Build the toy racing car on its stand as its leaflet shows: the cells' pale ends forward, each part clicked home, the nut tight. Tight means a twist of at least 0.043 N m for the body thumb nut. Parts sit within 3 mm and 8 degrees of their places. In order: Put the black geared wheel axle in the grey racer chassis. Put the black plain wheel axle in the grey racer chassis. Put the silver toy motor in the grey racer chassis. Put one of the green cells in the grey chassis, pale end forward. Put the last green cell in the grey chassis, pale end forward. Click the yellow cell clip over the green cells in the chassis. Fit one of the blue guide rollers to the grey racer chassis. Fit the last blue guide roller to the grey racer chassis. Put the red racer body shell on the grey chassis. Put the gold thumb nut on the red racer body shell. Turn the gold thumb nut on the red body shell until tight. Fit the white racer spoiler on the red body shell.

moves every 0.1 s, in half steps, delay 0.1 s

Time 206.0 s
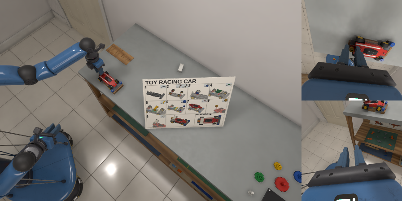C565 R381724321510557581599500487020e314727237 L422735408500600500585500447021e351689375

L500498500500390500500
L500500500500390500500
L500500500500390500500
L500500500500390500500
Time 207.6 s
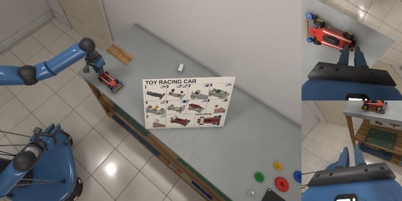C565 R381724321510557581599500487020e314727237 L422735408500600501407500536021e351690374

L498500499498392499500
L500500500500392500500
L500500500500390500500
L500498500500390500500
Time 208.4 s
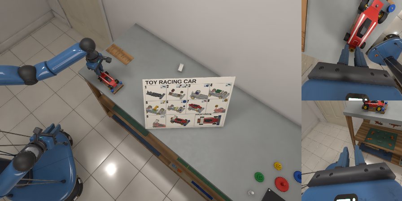C565 R381724321510557581599500487020e314727237 L422735408500600500473500404021e351689374

L500500500501416498500
L500500500500460500500
hold
hold
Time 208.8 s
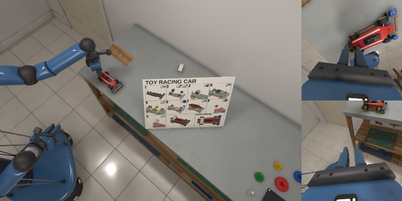C565 R381724321510557581599500487020e314727237 L422735408500600500521500402021e351690374

L498500499500500500500
hold
hold
L500498500500500500486
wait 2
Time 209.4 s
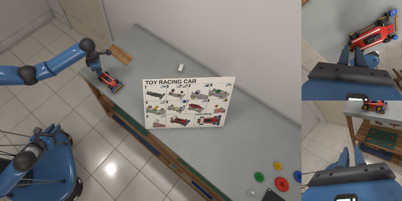C565 R381724321510557581599500487020e314727237 L422735408500600500521500402021e351690374

hold
hold
hold
L500500500500526500500
L500500500500570500500
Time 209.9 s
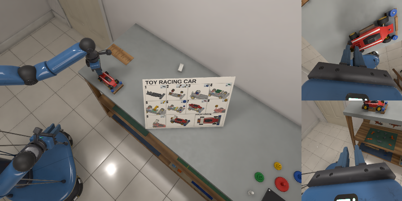C565 R381724321510557581599500487020e314727237 L422735408500600500521500402014e351690374

L500500500500598500500
L500500500500608500500
L500500500500610500500
L500500500500610500500
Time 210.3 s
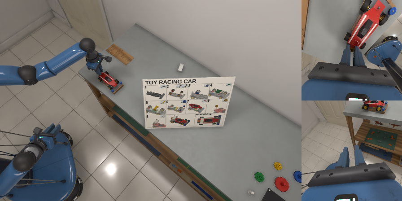C565 R381724321510557581599500487020e314727237 L422735408500600500458500409014e351690374

L500500500500610500500
L500500500500610500500
L500500500500610500500
L500500500502610501500
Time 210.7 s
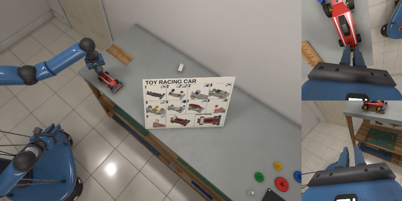C565 R381724321510557581599500487020e314727237 L422735408500600500404500471014e350690374

L500500500502610501500
L500498500500610500500
L500498500500608500500
L500500500500608500500
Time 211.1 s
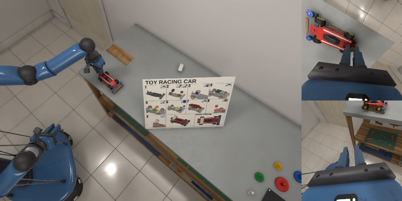C565 R381724321510557581599500487020e314727237 L422735408500600500414500551014e350690374

L498498499502610501500
L498498499502610501500
L500500500500610500500
L500500500500610500500
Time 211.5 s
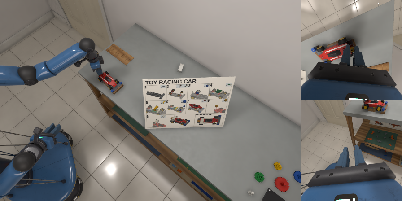C565 R381724321510557581599500487020e314727237 L422735408500600500479500598014e350690374

L500498500502610501500
L500498500502610501500
L500498500500610500500
L500500500500610500500
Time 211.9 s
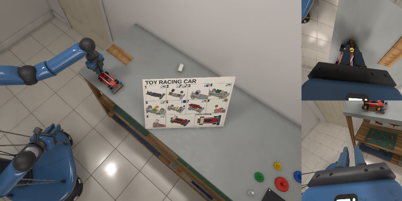C565 R381724321510557581599500487020e314727237 L422735408500600500559500581014e351690374

L500500500500610500500
L498498499500610500500
L498498499501610498500
L500500500501610498500
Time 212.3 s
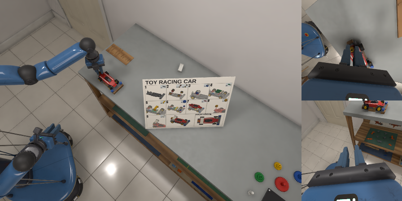C565 R381724321510557581599500487020e314727237 L422735408500600500598500521014e351689375

L500498500502608501500
L500498500502608501500
L500500500500586500500
L500500500500542500500
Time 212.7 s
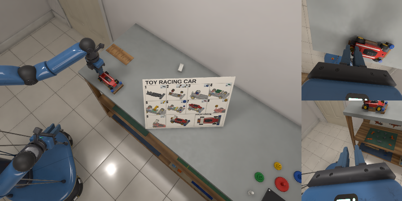C565 R381724321510557581599500487020e314727237 L422735408500600500575500434014e351690374

hold
hold
L498498499500500500514
L500498500500500500507
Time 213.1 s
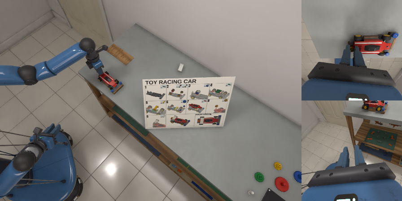C565 R381724321510557581599500487020e314727237 L422735408500600500562500421014e351690374

hold
hold
L498500499500492500500
L498500499500454500500
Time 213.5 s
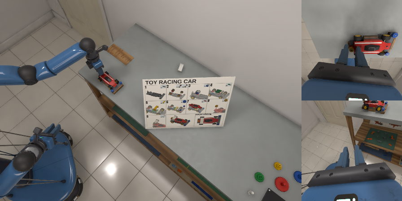C565 R381724321510557581599500487020e314727237 L422735408500600500562500421021e351689375

L500500500500412500500
L500500500500394500500
L500500500500390500500
L500500500500390500500
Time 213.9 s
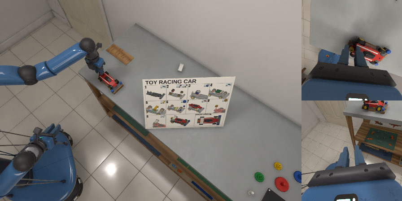C565 R381724321510557581599500487020e314727237 L422735408500600500594500465021e351689374

L500498500501390498500
L498498499501390498500
L498500499498390499500
L500500500498390499500
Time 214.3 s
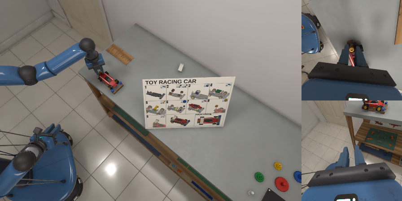C565 R381724321510557581599500487020e314727237 L422735408500600501589499546021e350690374

L500498500500390500500
L500498500500392500500
L500500500498392499500
L500500500498390499500
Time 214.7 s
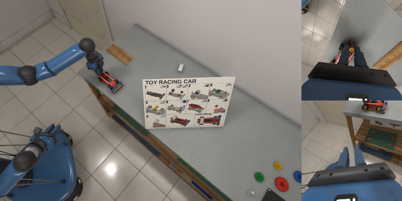C565 R381724321510557581599500487020e314727237 L422735408500600501526499597021e350690374

L500500500500390500500
L500498500500390500500
L500498500500390500500
L500500500498390499500
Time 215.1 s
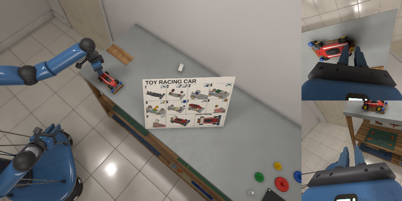C565 R381724321510557581599500487020e314727237 L422735408500600500446500584021e351690374

L500500500498390499500
L498500499500390500500
L498498499500392500500
L500500500500392500500
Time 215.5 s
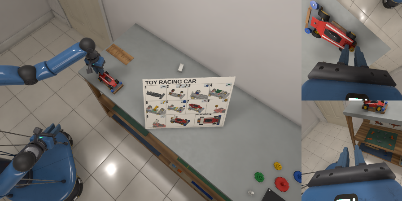C565 R381724321510557581599500487020e314727237 L422735408500600500401500516021e351690374

L500500500500390500500
L500498500500390500500
L500498500501390498500
L500500500501390498500
